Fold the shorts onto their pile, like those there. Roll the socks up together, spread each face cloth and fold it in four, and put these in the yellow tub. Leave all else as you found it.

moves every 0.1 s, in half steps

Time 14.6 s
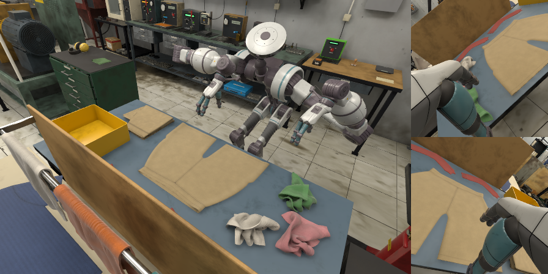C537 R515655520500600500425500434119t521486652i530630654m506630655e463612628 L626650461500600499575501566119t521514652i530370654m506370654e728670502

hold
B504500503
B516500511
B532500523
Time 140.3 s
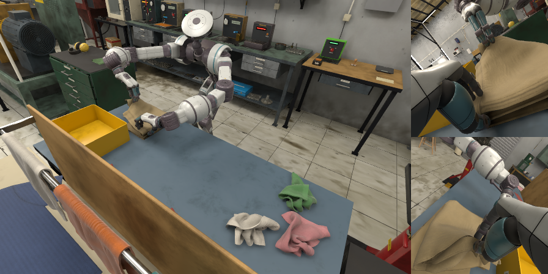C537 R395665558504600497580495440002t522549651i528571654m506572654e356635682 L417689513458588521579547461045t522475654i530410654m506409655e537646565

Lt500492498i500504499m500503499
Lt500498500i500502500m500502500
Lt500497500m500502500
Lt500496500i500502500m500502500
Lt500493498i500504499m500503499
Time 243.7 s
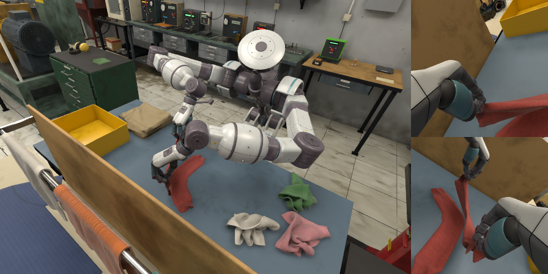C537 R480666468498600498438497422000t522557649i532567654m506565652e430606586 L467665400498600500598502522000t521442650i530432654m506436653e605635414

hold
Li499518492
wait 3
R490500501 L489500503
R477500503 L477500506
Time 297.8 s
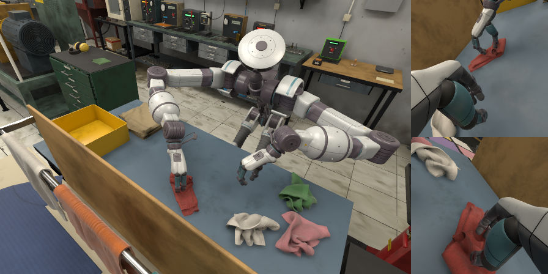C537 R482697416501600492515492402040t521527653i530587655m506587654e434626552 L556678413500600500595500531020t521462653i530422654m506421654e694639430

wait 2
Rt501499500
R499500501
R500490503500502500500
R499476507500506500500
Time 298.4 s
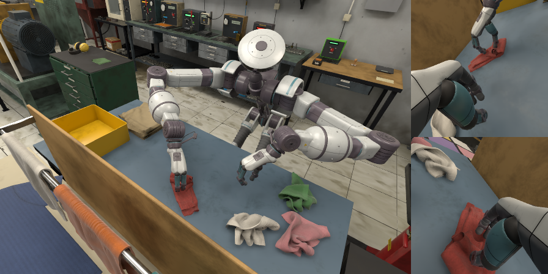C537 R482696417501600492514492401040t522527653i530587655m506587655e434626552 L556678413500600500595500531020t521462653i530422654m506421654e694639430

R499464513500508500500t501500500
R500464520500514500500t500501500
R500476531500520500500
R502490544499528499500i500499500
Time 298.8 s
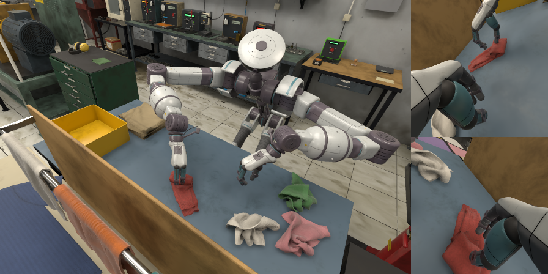C537 R482690422500600491503491400039t522528653i530587655m506587655e433623556 L556678413500600500595500531020t521462653i530422654m506421654e694639430

R499496555497534500500t499501500
R499496555499536501500e489494537
R499498547499530501500e493490527
R500502531500522500500t500501500
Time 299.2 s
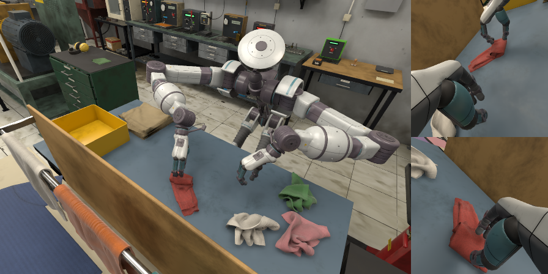C537 R482689432498599489481489402038t521528653i530586655m506587655e431622564 L556678413500600500595500531020t521462653i530422654m506421654e694639430

R500510517500512500500
R500520508501506501500
R501532504501504501500
R500536503
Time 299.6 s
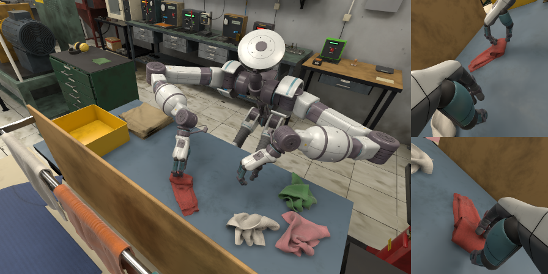C537 R482693433497599489476489403038t521529653i530586655m506587655e430624564 L556678413500600500595500531020t521462653i530422654m506421654e694639429

R499536501
R499532501
R500526500
R500516500500502500500
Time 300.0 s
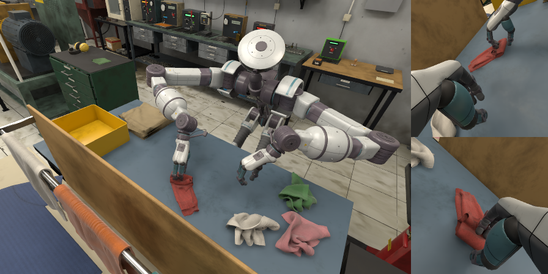C537 R482699434497599489476489404037t521529653i530586655m506587654e430628564 L556678413500600500595500531020t521462653i530422654m506421654e694639429

Ri500501500
R500510500
hold
hold
R499508499t500501500i500499500m500499500e500492500
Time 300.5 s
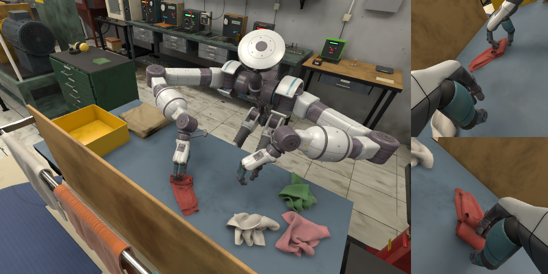C537 R482699434497599489475488404038t521529653i530587654m506587654e430628564 L556678413500600500595500531020t521462653i530422654m506421654e694639429

R499508496500500500500t500504500i500496500m500496500
R497508494t500505500
R499510496500500500500t500505500i500496500m500496500
R499508496499500501500t500504500i500496501m500496501
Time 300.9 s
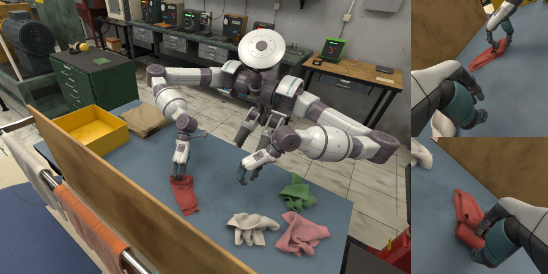C537 R481699433497599488475487404030t522533653i530583654m506583654e430628563 L557678413500600500595500531020t521462653i530422654m506421654e694639430

R499508496497500500500t500505499i500498500m500499500
R499508496497500500500t501516496i500490498m500495499
R497508494t502526491i500484494m500492497
R497508494499500501500t503524491i499484494m500491497
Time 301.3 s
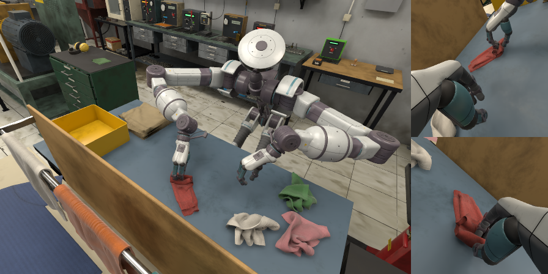C537 R481699432496599485475485404012t522544651i530576653m506579653e430629564 L556678413500600500595500531020t521462653i530422654m506421654e694639430

R497506494t502517494i499487496
R499504496
R499504496t503517494i500487496m501494499
R499504496t503519493i500486495m501493499
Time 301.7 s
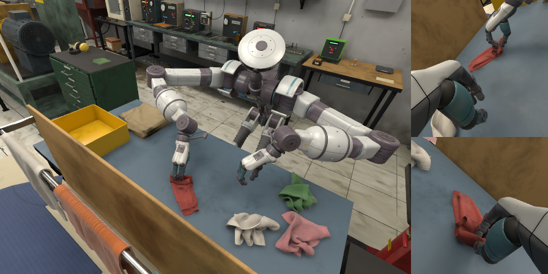C537 R481699431496599484475484405005t522549650i529573653m506575652e430629563 L556678413500600500595500531020t521462653i530422654m506421654e694639430

hold
Rt503520493i500485495m500493498
Rm500493497
Rt503521492i499484495m500492497
Ri499484494
Rt503522491m500492497
Ri499483494m500492497
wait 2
Rt503523491i500483493m501491497
hold
Rt503524491
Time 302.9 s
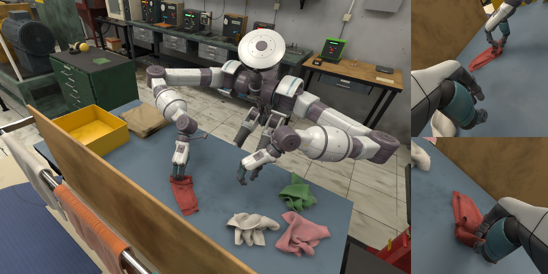C537 R481699430496599484475484405004t522548652i530571654m506572654e430629563 L556678413500600500595500531020t521462653i530422654m506421654e694639430

hold
Ri500483493
Rm500491496
Rt503525490i499482493
R500504500504498499500
R500500497510498496500
R499494496517498494500
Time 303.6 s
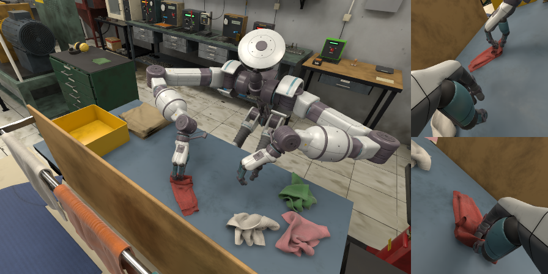C537 R481699430497599487476486404003t522548652i530572654m505572654e430628562 L556678413500600500595500531020t521462653i530422654m506421654e694639430

R499488493523498494500
R500484492527498493500m501491496
R500480492530496493500e519458457
R500480492531494494500m501491496
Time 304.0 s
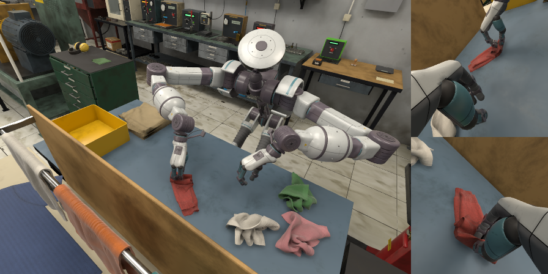C537 R481696430501600504477504403003t522548652i529571654m506572654e433622556 L556678413500600500595500532020t521462653i530422654m506421654e694639429

R499482490531494494500
R500484489530494496500
R498486484528492494500
R498488482528488494500t503526489
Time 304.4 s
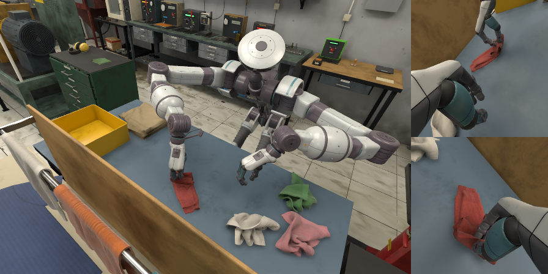C537 R481693428504597525482525405003t522548652i529571654m506571654e437617546 L556678413500600500595500531020t521462653i530422654m506421654e694639429

R501492479530484496500
R501492476528482497500e536492435
R503492475527482498500
R501494473525482500500
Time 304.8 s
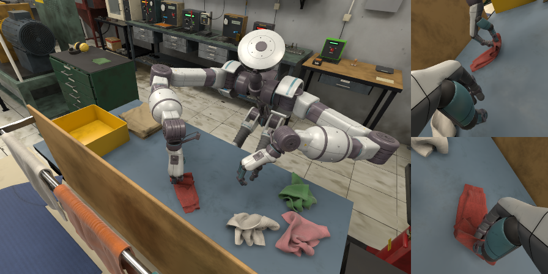C537 R480691425504591541492542409003t522548652i529570654m506571653e444617534 L556678413500600500595500532020t521462653i530422654m506421654e694640429

R504498473525480500500
R504502473524478501500
R505504474524478504500
R505506474523478505500
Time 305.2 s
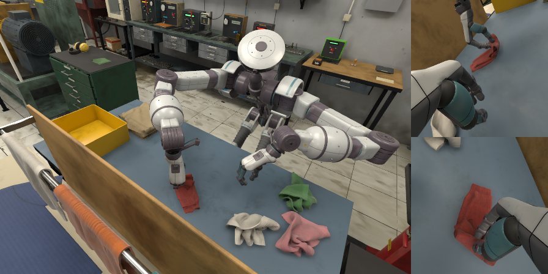C537 R481690420496581558506558419003t522547652i529570654m506570653e453618520 L556678413500600500595500531020t521462653i530422654m506421654e694639429

R507510473523478505500
R505512474521480504500
R505512477518482504500
R504510482514484503500m500492497
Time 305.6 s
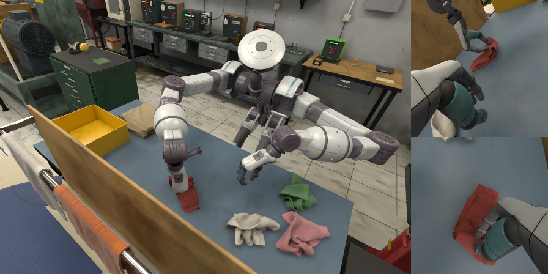C537 R481692416485572568515570430002t523547652i529570654m506570653e464621507 L556678412500600500595500532020t521462653i530422654m506421654e694639429

R504508487509488503500i500483493
R501504493504492501500
hold
Rt502527489
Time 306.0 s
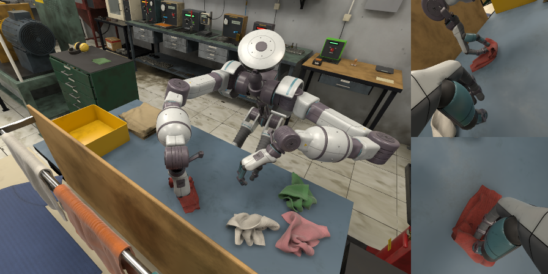C537 R482693414480568570519573434002t523547653i530570654m506569653e469623503 L556678413500600500595500531020t521462653i530422654m506421654e694639429

Ri499483493
hold
R501502499
R503504497500498500500e506494497
R504506493500496500500
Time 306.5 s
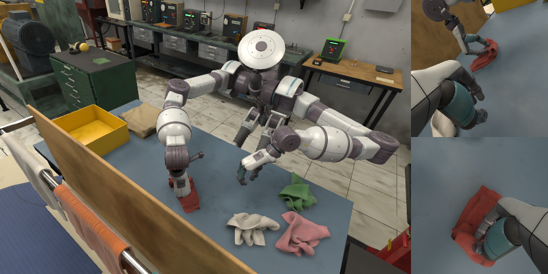C537 R482693414480569570519573434002t523547653i530570654m506570653e469623503 L556678413500600500595500531020t521462653i530422654m506421654e694639429

R507508490497492500500
R510514487496490499500
R508512486496490499500
R508510486499490499500
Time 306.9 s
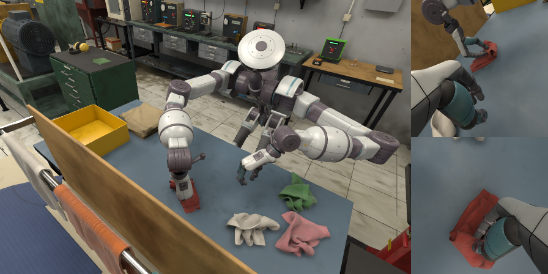C537 R483695411476570567524571434002t523547653i530570654m505570653e471624501 L556678413500600500595500531020t521462653i530422654m506421654e694639429

R507508490499492499500
R506506494496496499500
R503500497484498496500t500519493i499488496m501495498
R499496499474500492500t499505498i499497499m501500500
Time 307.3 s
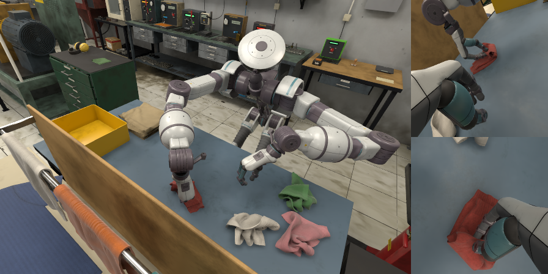C537 R485696409475575562527566430003t523547653i530571654m506570654e470624502 L557678412500600500595500531020t521462653i530422654m506421654e694639429

R497494500469500486500t498496501i499503501m500504501
R499496499467500485500t498496501m500503501
R501498499469500486500t498493500i500505500m500505500e443502558
R500500500467500488500t499496500i500502500m500501500
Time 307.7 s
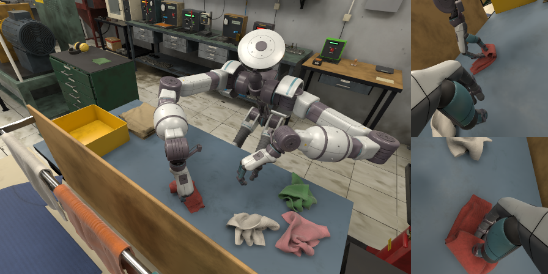C537 R485696408482588544532548418014t521541653i530575655m506575654e458624513 L556678413500600500595500531020t521462653i530422654m506421654e694639430

R500498500467500488500t499494500i500503500m500503500
R497500500467500485500i500501500m500501500
R497502500467500485500t500494500i500504500m500505500
R497504500469502486500t500497500i500501500m500502500
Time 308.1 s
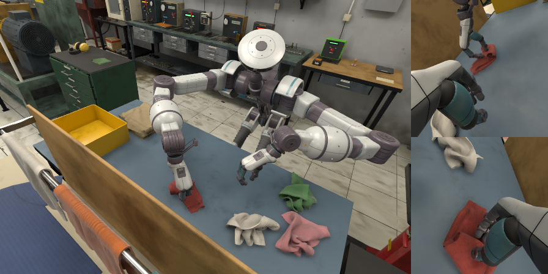C537 R485696407490597523536525410023t521535653i530578655m506578655e448628525 L556678413500600500595500531020t521462653i530422654m506421654e694639430

R500502500467500488500t501495499i500504500m500504500e458524560
R500504500467500488500t501498499i500502500m500502500
R497504503466500486500t501495499i500505500m500505500
R497506503470500488500t500495500i500505500m500505500
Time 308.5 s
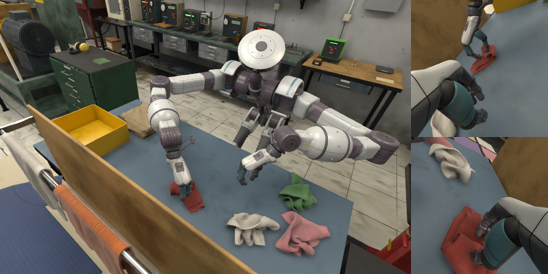C537 R486697406499600501537501407032t521530652i530582655m506583655e441633536 L556678413500600500595500531020t521462653i530422654m506421654e694639429

R497506503482500490500
hold
R501508499499500499500
Rt500499501
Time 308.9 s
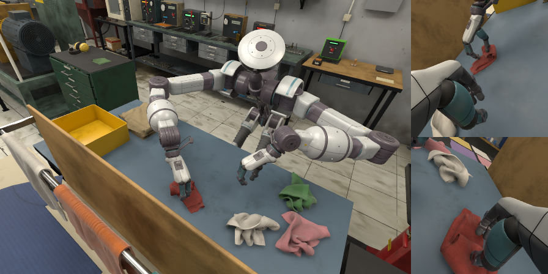C537 R486697406501600496537495407037t521528653i530585655m506585655e438636540 L557678413500600500595500532020t521462653i530422654m506421654e694639429

Rt500500501
R497506500t500501501
R497502500t500502500
R499492501
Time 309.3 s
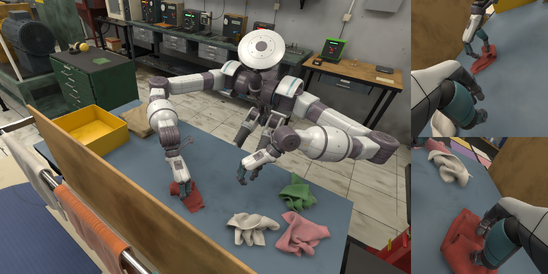C537 R486696406501600496537496407036t521529653i530585655m506585655e438636541 L556678413500600500595500531020t521462653i530422654m506421654e694639429

R500478503499502499500e497484506
R499464507497504500500t500501500
R496462516496508499500i500501500m500501500
R496470527493514499500
